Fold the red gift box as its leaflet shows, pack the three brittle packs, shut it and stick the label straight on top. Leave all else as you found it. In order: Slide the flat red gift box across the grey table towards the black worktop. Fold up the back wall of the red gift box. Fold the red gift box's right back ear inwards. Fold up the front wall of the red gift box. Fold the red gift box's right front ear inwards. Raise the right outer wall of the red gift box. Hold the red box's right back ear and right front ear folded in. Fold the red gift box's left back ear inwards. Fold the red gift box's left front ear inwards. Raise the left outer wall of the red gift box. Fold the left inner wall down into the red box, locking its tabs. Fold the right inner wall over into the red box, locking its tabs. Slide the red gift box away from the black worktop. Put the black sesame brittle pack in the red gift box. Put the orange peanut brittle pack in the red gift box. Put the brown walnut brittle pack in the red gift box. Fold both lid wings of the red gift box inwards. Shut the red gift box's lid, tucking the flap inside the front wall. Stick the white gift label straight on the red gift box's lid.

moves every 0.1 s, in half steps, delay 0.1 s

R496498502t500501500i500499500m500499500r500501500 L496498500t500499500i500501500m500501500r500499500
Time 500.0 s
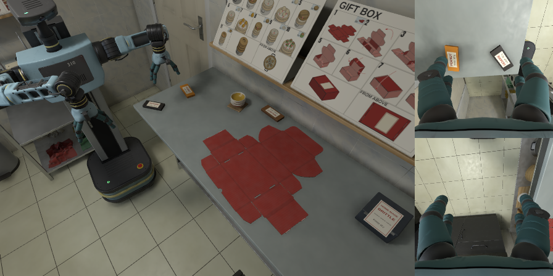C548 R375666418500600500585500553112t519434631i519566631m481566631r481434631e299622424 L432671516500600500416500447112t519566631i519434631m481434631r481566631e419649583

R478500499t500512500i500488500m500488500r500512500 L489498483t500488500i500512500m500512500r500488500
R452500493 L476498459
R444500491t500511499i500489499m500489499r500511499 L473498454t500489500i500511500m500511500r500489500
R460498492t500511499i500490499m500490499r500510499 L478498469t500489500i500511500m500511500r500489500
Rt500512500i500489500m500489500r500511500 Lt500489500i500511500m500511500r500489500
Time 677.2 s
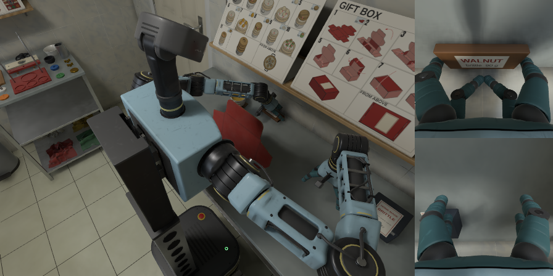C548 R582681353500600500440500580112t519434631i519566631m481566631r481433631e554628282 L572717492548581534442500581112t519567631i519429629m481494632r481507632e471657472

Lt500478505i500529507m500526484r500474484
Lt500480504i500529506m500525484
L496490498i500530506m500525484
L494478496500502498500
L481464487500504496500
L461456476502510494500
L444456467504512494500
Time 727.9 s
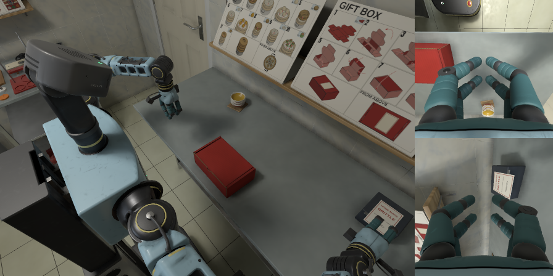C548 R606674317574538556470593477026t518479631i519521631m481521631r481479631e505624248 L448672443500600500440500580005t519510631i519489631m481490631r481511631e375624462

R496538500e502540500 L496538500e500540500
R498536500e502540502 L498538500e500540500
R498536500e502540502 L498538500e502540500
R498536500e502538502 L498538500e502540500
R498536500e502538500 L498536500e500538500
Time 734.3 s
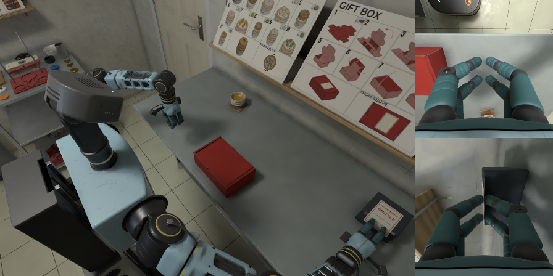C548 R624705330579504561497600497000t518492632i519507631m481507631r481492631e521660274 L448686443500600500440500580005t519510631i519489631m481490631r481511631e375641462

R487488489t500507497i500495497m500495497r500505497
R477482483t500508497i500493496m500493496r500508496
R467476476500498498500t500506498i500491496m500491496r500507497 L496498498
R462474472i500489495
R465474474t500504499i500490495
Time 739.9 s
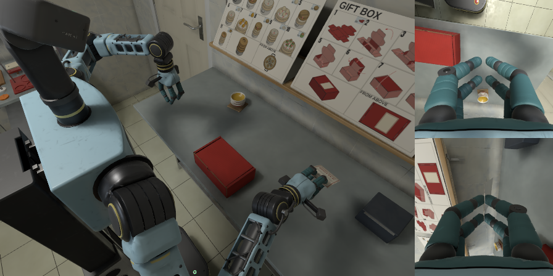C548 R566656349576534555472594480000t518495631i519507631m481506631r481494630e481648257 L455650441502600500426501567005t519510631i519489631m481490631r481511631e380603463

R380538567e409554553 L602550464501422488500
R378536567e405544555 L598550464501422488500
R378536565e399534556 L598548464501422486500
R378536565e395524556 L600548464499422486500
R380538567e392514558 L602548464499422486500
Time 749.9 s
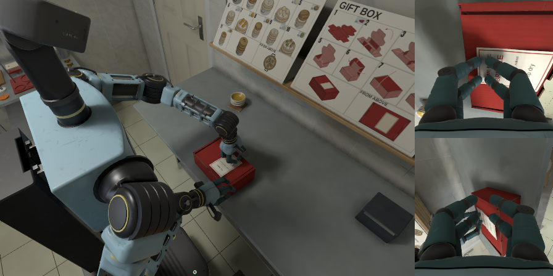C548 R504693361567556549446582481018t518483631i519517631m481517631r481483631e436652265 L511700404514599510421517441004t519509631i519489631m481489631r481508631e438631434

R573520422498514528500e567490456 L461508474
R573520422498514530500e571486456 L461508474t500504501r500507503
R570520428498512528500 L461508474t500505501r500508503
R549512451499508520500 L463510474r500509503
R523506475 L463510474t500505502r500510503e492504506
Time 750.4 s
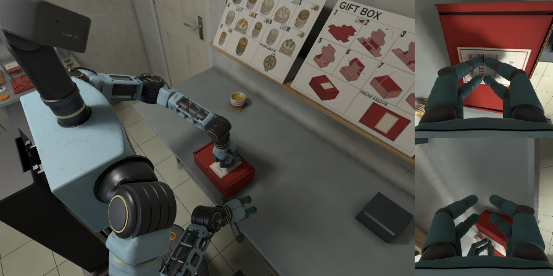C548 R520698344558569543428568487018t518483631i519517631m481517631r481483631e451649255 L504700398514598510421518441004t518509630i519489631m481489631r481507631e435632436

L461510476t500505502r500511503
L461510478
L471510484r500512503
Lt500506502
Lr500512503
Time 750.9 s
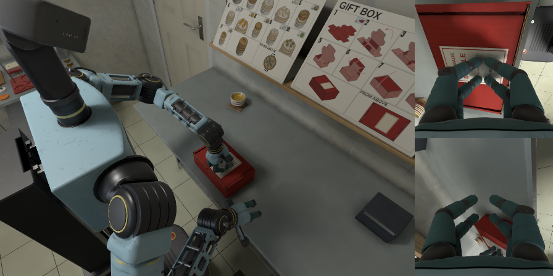C548 R522699343556571542426566487018t518483631i519517631m481517631r481483631e454648253 L498700394515598510421518441004t518509630i519489631m481489631r481508630e433633437

Lt501507503r500512504
Lr500512504
Lt501508503r500512504
Lr500512504
R498498498 Lr500513504
R494498496 Lt500508503
Lt500509503
hold
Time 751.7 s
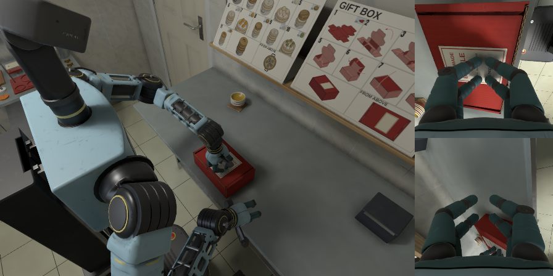C548 R522699342556571542426566487018t518483631i519517631m481517631r481483631e454648253 L498700394514598510421517441004t519509631i519489631m481489631r481510631e433633437

Lr500513504
hold
Lt500509503
L492502500t500517502i500493500m500493500r500521503
L485476509t500529501i500483500m500482500r500534501
L475454525t500531499m500484500r500535499
L461450550t500516498
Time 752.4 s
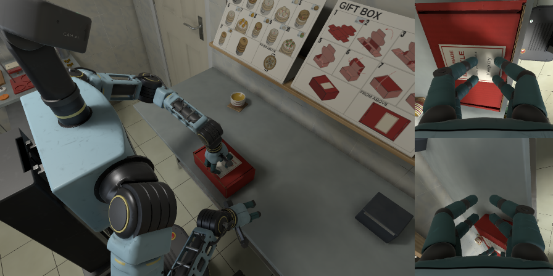C548 R522699342556571542426566488018t518483631i519517631m481517631r481483631e454648253 L497698394514599510421517441035t519530633i519479631m481479631r481531633e432633438

L446462571t500496499r500497499
L435478584t500489500r500486500e428476564
L433484588t500490500r500485500e420474561
L433486588e417472555
L433486588e413470549
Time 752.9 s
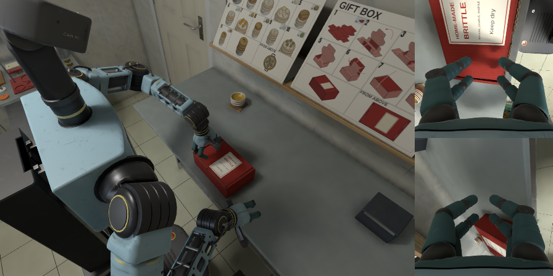C548 R521699342556571542426566487018t518483631i519517631m481517631r481483631e454648253 L485691410515598510421517442041t519529631i519472631m481472631r481531631e420628450

L433486586
L433486586
L433486586
L435486586
L435486586
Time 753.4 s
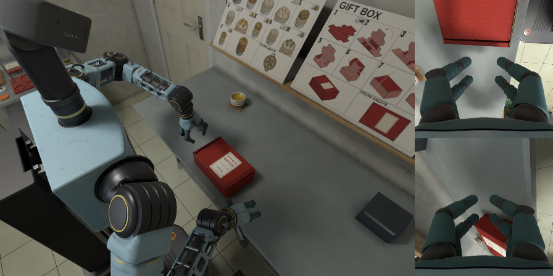C548 R521699342556571542426566487018t518483631i519517631m481517631r481483631e454648253 L471688429515598510421518442040t519528631i519472631m481472631r481529631e399621460

L439486581
L459490554
L479496525
hold
hold
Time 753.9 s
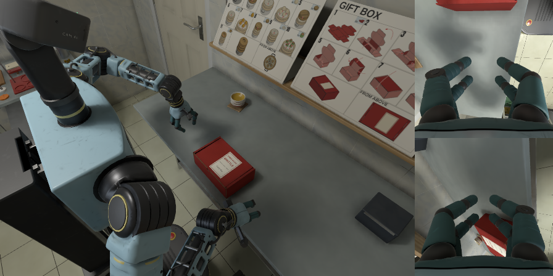C548 R521698342557571542426566487018t518483631i519517631m481517631r481483631e454648253 L462686442514598510421517442040t519528631i519472631m481472631r481529631e384616461

hold
hold
hold
hold
hold
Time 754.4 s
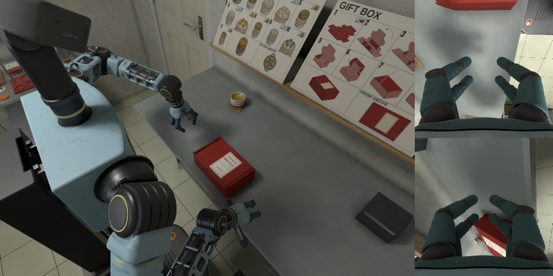C548 R521699342557571542426566487018t518483631i519517631m481517631r481483631e454648253 L462686442514599510421517441040t519528631i519472631m481472631r481529631e384616461

hold
hold
hold
hold
hold
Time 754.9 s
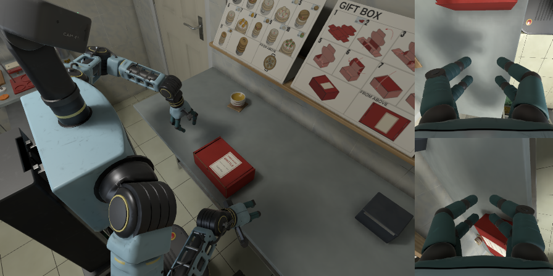C548 R521699342556571542426566487018t518483631i519517631m481517631r481483631e454648253 L462686442514599510421517441040t519528631i519472631m481472631r481529631e384616461

done
